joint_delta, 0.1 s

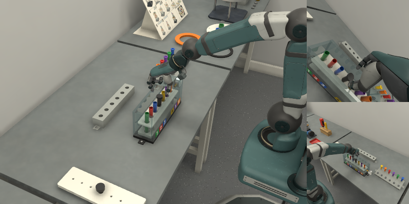R joints -5 0 123 20 -5, 527 54 150, 2 -5 -100, 99 16 1, 29, tips 15 17 124, 15 76 125, 6 44 67. Torso joints 472. Base. Camera 24 1015 938, 38 -69 -62, -87 -49 2

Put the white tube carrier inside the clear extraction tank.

R481478453575494501t500501500i500501500m500500506 B500500500
